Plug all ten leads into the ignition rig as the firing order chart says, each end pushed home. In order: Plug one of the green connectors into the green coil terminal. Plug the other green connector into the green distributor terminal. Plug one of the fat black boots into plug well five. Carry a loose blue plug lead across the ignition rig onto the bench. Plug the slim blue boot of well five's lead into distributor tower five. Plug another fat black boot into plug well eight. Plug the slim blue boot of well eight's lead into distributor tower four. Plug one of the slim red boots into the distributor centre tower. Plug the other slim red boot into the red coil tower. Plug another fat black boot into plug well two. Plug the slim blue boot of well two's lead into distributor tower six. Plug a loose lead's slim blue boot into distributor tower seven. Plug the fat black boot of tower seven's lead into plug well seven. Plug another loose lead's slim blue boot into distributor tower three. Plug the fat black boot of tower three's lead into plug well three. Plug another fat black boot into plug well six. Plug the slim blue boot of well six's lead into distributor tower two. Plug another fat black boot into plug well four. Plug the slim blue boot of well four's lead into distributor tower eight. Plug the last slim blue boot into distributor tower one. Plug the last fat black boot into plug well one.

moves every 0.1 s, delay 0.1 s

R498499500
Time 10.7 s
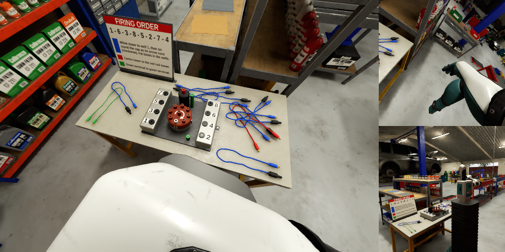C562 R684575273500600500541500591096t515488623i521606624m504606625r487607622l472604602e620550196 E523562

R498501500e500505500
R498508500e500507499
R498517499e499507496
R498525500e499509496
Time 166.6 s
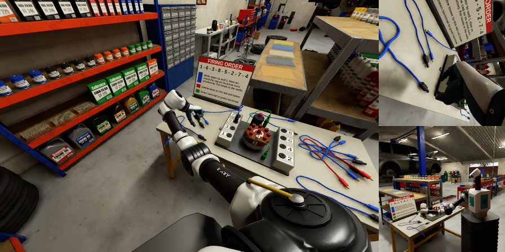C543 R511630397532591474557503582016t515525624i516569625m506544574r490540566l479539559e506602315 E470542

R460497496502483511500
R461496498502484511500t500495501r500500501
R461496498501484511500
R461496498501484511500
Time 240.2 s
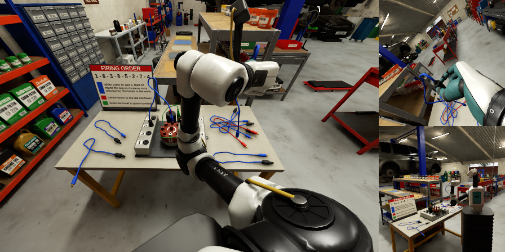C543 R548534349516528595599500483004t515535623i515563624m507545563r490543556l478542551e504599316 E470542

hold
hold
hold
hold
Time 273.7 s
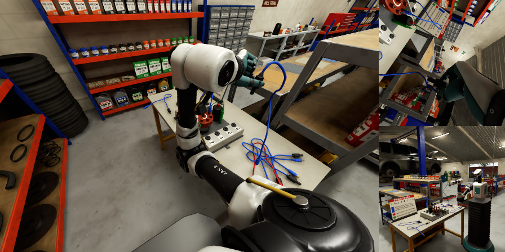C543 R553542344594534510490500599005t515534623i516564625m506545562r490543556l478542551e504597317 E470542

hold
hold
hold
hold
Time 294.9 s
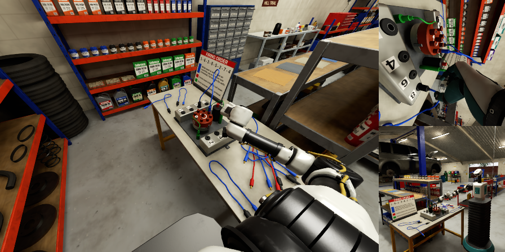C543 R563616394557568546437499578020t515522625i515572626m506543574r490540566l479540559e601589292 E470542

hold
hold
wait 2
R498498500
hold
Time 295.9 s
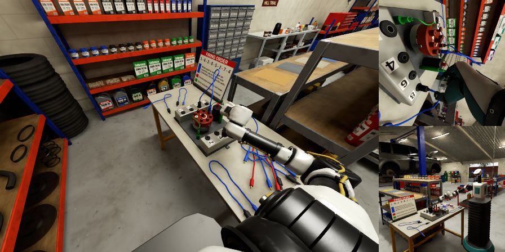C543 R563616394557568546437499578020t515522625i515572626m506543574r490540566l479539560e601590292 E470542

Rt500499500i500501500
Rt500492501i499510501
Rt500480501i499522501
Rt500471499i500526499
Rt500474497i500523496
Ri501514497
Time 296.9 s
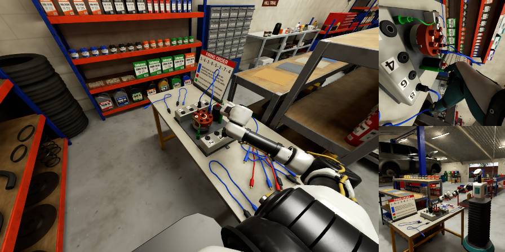C543 R563616394557568546437499578072t515488623i515606624m506543574r490540566l479539560e601590292 E470542

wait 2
R502493503496499501500t501515501i500488502
R506488507492499502500t501516500
R512485510487499503500t500515497i500487500
R514487510483499504500t500510492i500489492e503464516
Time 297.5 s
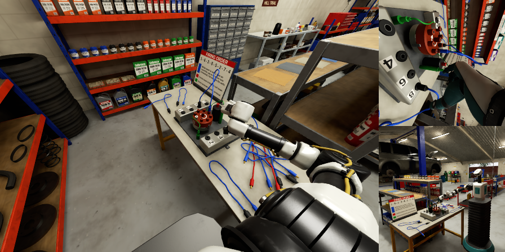C543 R565614396555573541436504577052t516502624i515595626m506543574r490540566l479539560e605576296 E470542

R517486508481499506500t500512485i500488487e500468513
R517487505481498508500t501509486i501488484e501459509
R521482502483498509500t501511490i501490489e502457509
R523482498483498510500t501510496i501490495e499483504
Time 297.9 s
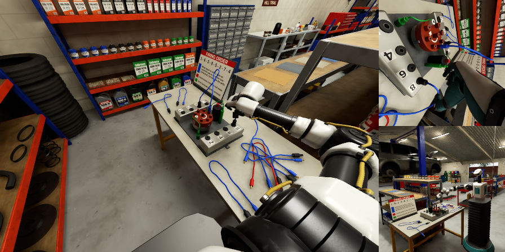C543 R572610398547585522434518573030t516515609i516578611m506543574r490540566l479539560e605560301 E470542

R527483494483498511500t500505499i500499498e499492502
R531488489483497511500t500505498i501494498m500500499r500500498l500500499e500488502
R536489485484497511500t500500499i500497500m501500500r500500499l500501500e500474501
R538492480484497512500m501500500r500501500l500500501e501475498
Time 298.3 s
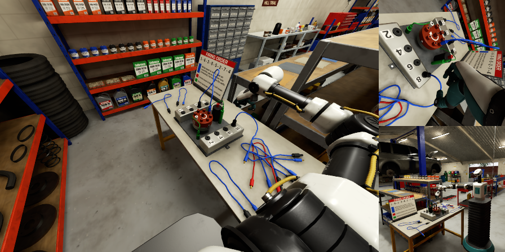C543 R583605395533594503428523566019t517523606i517572607m506543574r490540566l479539559e605554301 E470542

R538496477486497512500t500501501i500499501m500500501r500500501l500500501e499480500
R535502474487496512500t500507498i501492497m499500499r500500499l500500499e500501500
R533506472488496513500t500501500i500498499m499500500r499500500l500500499e501508499
R531513469489496515500i500501500r499500500e501516500
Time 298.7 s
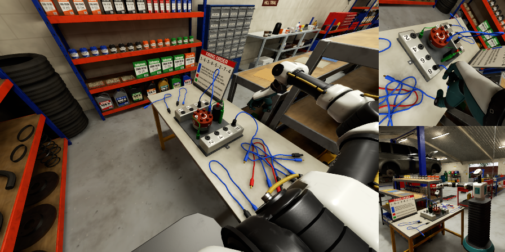C543 R598604386516598486421522558013t517527605i518566606m506543574r490540565l479539559e605550301 E470542

R526524466490497517500i499504502r500500501l500500501
R519532466491498518500t500499501
R509540468492500517500
R498546472493501517500
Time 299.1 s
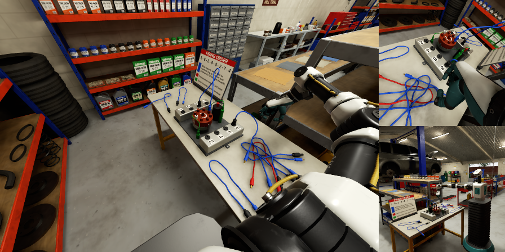C543 R608614374493596474415508553016t517525606i517569608m506543574r490540566l478539560e604559302 E470542

R487549477494502516500
R477548482495502516500
R472547487495501513500
R471546491496500511500e467540519
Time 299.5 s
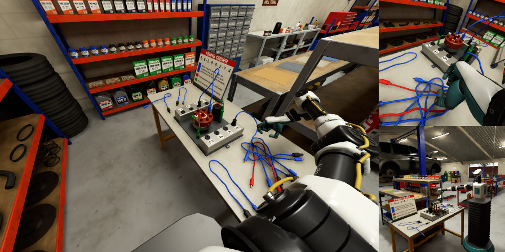C543 R602634366471590468417492555016t517525607i517569608m506543574r490540566l478539560e600575303 E470542

R472538493497499508500e468529519
R475525492497498505500e478518512
R484513492e490510505
Re496504502
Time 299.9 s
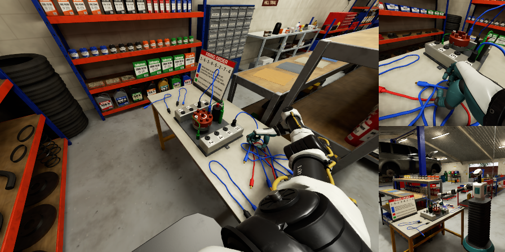C543 R592649364462585463417486554016t517525607i517569608m506543574r490540566l478539560e591585308 E470542

hold
hold
hold
hold
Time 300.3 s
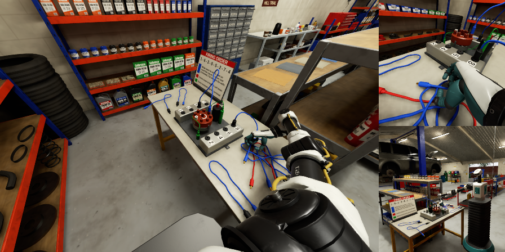C543 R591650364462585463417486554016t517525607i517569608m506543574r490540566l478539560e591585308 E470542

R497498496501496496500
R496500496501492493500
R496500496501489491500
R495500497502490492500
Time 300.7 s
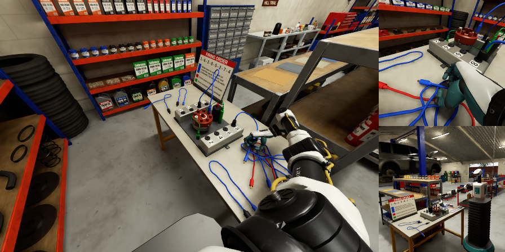C543 R591651363472588461412492546016t517525607i517569608m506543574r490540566l478539560e591586308 E470542

R496499497501494494500
hold
R499497497
hold
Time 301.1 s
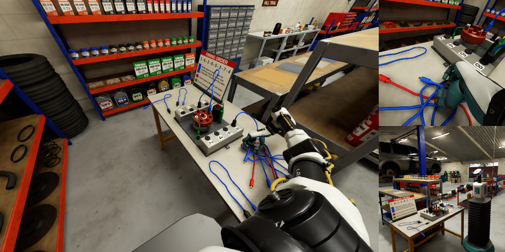C543 R591651363479589460409497541016t517525607i517569608m506543574r490540566l478539560e592586306 E470542

hold
R502487495501499501500t500499500i500501500
R508475493501497502500
R516462491503496503500i500501500
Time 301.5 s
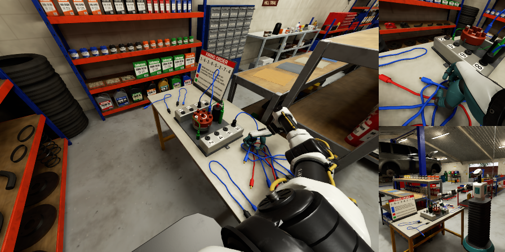C543 R593647362479589460408495539017t517524606i517570608m506543574r490540566l478539560e595583305 E470542

R518456492504495505500t500499500
R506454503506494505500
R487457517507494504500
R472461526508495500500
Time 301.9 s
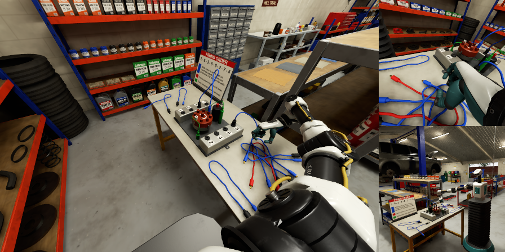C543 R595630365476591466406487531018t517523606i517570608m506543574r490540566l478539560e597575306 E470542

R465466528508496498500
R461471527510497495500
R459478526511499494500
R461493523512501490500
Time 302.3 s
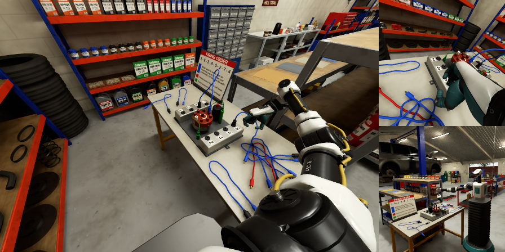C543 R582619377483596477404489525018t517523606i517570608m506543574r490540566l478539560e597574308 E470542

R464509519513502489500
R473518511511501490500
R483518505508501493500
R492511501505501496500
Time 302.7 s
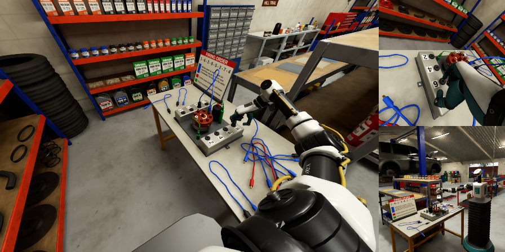C543 R571625384497600491403499526018t517523606i517570608m506543574r490540566l478539560e597577305 E470542

hold
hold
hold
hold
hold
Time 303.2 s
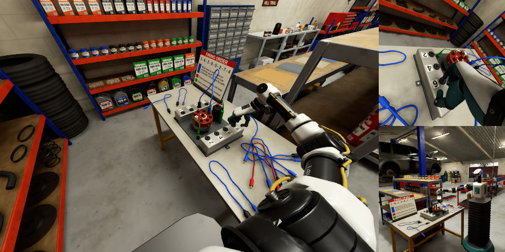C543 R571626384498600493404500527018t517523606i517570608m506543574r490540566l478539560e598577305 E470542

R500499497
hold
R500498498
hold
hold
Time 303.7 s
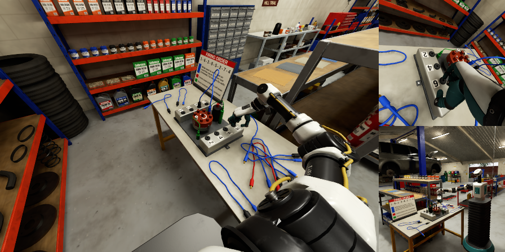C543 R571626384498600493404500527018t517523606i517570608m506543574r490540566l478539560e598577304 E470542

hold
B502503497
B507511488
B514523475
B522535463
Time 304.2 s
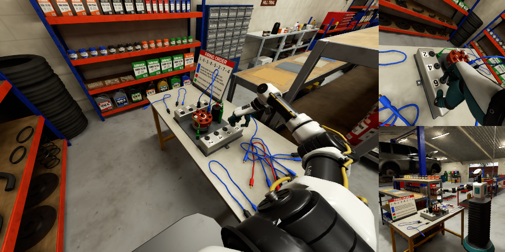C543 R570626384497600493404499527018t517523606i517570608m506543574r490540566l478539560e595576303 E470542

B529544454
B533549447
B534550445
B533549446
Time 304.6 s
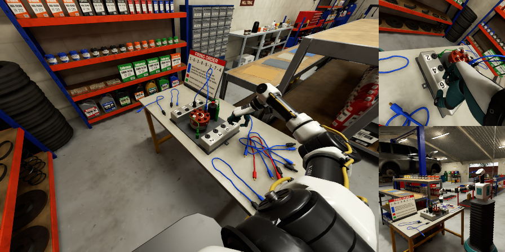C543 R570626384498600493404500526018t517523606i517570608m506543574r490540566l478539560e597577303 E470542

B529543452
B523535461
B516525473
B508513486
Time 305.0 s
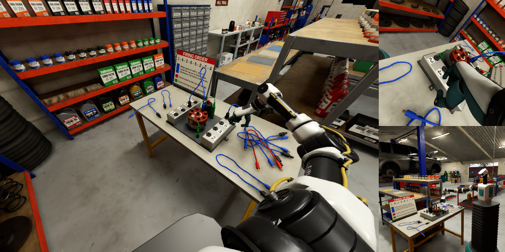C543 R572626384498600493404500527018t517523606i517570608m506543574r490540566l478539560e599577304 E470542

hold
hold
hold
hold
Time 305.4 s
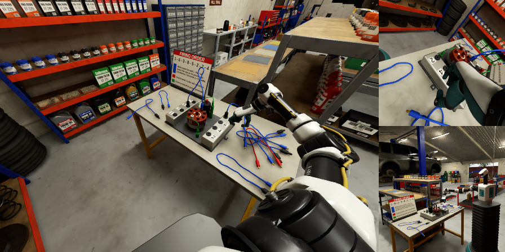C543 R571627384497600493404499527018t517523606i517570608m506543574r490540566l478539560e598577305 E470542

hold
hold
hold
hold
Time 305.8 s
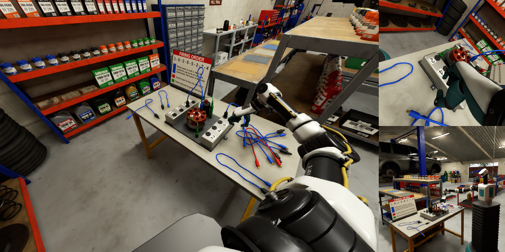C543 R571626384498600493404500527018t517523606i517570608m506543574r490540566l478539560e599577304 E470542

R505490500499499502500
R512483500499499504500
R525490497499498506500
R536504492498498507500
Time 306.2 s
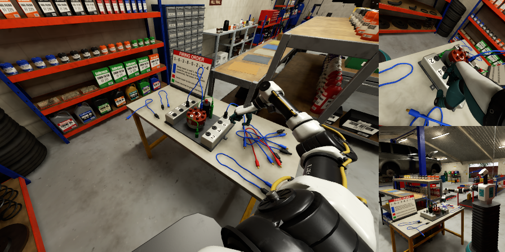C543 R574622385494600492403497525018t517523606i517570608m506543574r490540566l478539560e598575306 E470542

R538520490499500503500
R532529492501502498500
R522538496502502494500
R510541500501501493500
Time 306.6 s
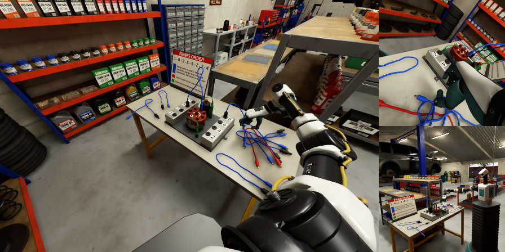C543 R588632382492599492404494526018t517523606i517570608m506543574r490540566l478539560e597578306 E470542

R500536501501501494500
R497525500
R498512498
hold
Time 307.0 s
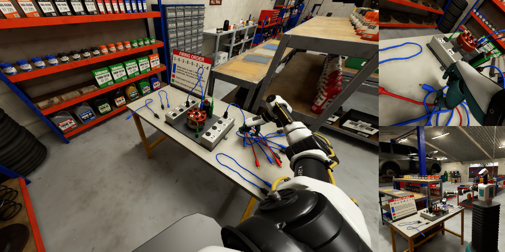C543 R590646382498600493404500527018t517523606i517570608m506543574r490540566l478539560e592584307 E470542

hold
hold
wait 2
R498497498
hold
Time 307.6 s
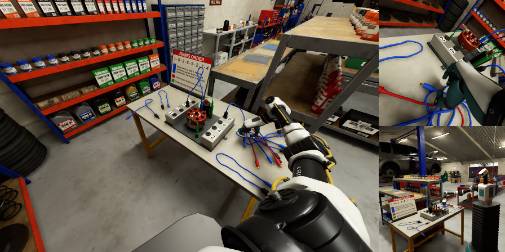C543 R590646383498600493404500527018t517523606i517570608m506543574r490540566l478539560e592584307 E470542

hold
hold
R499505496
R499512494
R499518493
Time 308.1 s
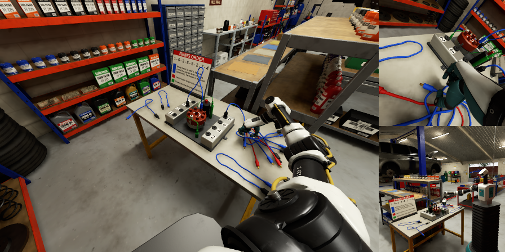C543 R590647382498600493404500527018t517523606i517570608m506543574r490540566l478539560e592585307 E470542

R499519493
R498520494
R498519494499500499500
R498515496
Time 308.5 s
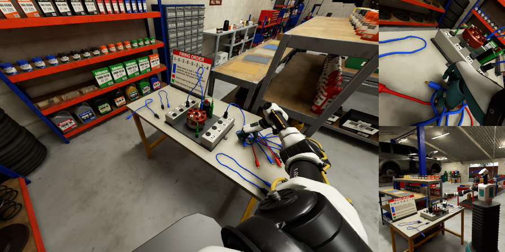C543 R590656380498600493404500527018t517523606i517570608m506543574r490540566l478539560e589589308 E470542

R498511497
hold
R499500497
hold
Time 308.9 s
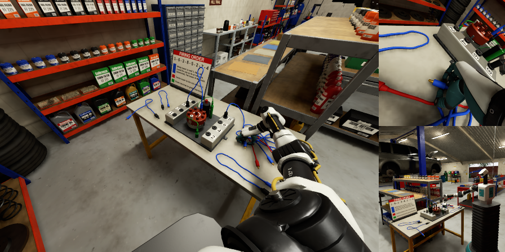C543 R590661380498600492404500527018t517523607i517570608m506543574r490540566l478539560e586591309 E470542

Rt501505500i501495500
hold
Ri501495500
Ri500495500
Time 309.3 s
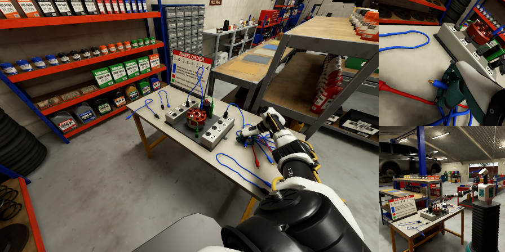C543 R590661380498600492404501527013t517527607i518566608m506543574r490540566l478539560e586591309 E470542

Rt500502500i500495500
Rt499498500i500495500
Rt500497500i501495500
Ri501494500
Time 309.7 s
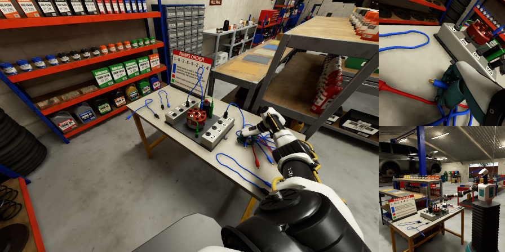C543 R590661380498600492404501527010t517527607i518561608m506543574r490540566l478539560e586591309 E470542

Rt500498500i501494500
Ri501494500
Ri501494499
Rt500504499i500496497
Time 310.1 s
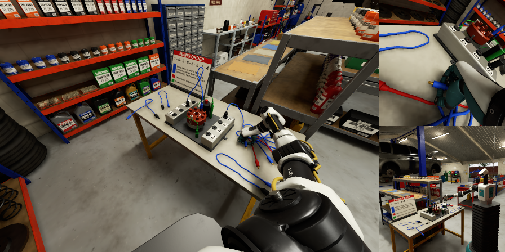C543 R590661380498600492404501527009t517525606i519554609m506543574r490540566l478539560e586591309 E470542

Rt501515495i502488491m500500498r500500497l501500498
Rt502524489i504481484m500500497
Rt503526486i505478482r500500497l501500497
Rt503525485i506476481m500500497r500500497l501500497
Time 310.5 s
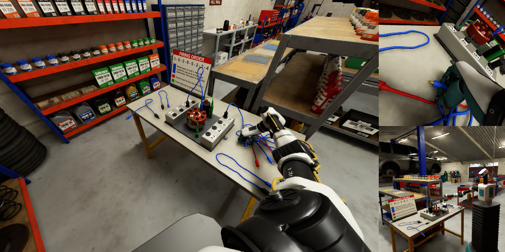C543 R590661380498600492404501527004t518530607i519555608m506543572r490540564l479539558e586591309 E470542

Ri506474480m500500497r500500497
Rm500500497r500500497l500500498
Rm500500497r500500497l500500498
hold
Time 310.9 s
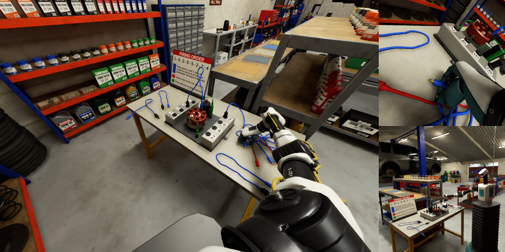C543 R590661380498600492404501527003t519532608i518556610m506544568r490540561l479539555e586591309 E470542

Ri507473478m500500497r500501497l500501498
hold
Rm500500497l500501498
hold
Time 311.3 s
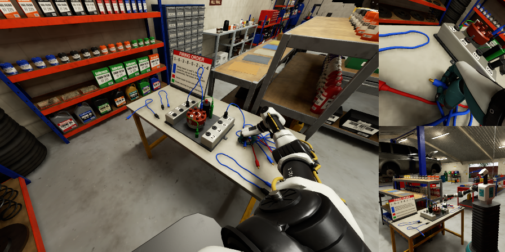C543 R590661380498600492404501527002t519532608i518556610m506544564r490541557l479541552e586591309 E470542

Rm500501498r499501499l500501499
hold
hold
R501486500501500500500r500502499l500501499
R504473503502501499500
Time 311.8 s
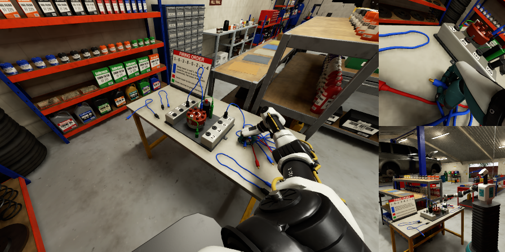C543 R590661380498600492404500527003t519532608i518556610m506545563r490542557l478541551e587590309 E470542

R508458507502502496500
R509450510502503494500
R509444514503503492500
R506445515503504492500
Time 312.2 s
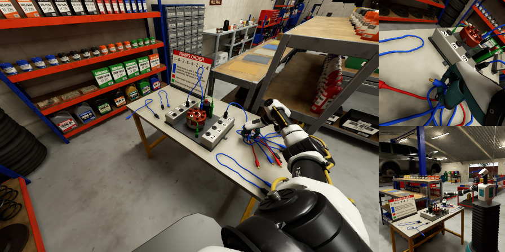C543 R594644384504600495405506530003t519532608i518556610m506545563r490543556l478542551e594582307 E470542

R501445517504504491500
R494446517504504490500
R486447517505504489500
R479450516506504489500
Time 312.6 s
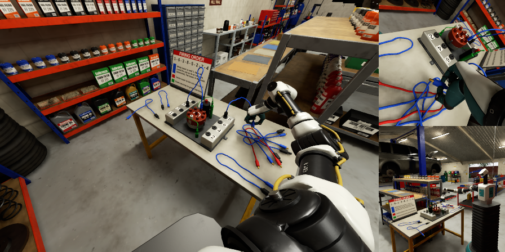C543 R594623392517598499408517535003t519532608i518556610m506545563r490543556l478542551e595576309 E470542

R471454516508504489500
R464458516510504489500
R459464517512505490500
R455470518514505491500
